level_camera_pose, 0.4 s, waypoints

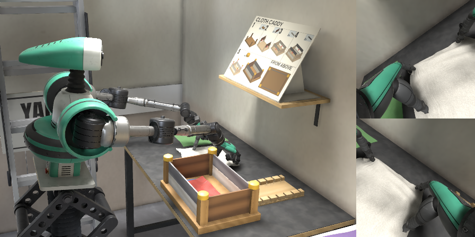R 226 843 1764, -7 99 9, 92 3 39, 96, tips 15 -12 123, 24 104 125, 6 109 125, -10 40 66, -21 39 59. L 149 842 1945, 1 99 -11, -92 -3 -38, 96, tips 15 12 123, 23 -106 124, 6 -105 126, -10 -41 66, -22 -39 59. Base. Camera 1660, 1 34 94, 100 -2 0
R557711691493599509592503539096t500500500i500500500m500500500r500500500l500500500 L537711736501599489408497462096t500500500i500500500m500500500r500500500l500500500 B500500500

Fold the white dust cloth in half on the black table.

R556707691493599509592503538096i500501500m500498500 L536707736501599488408497462096m500501500
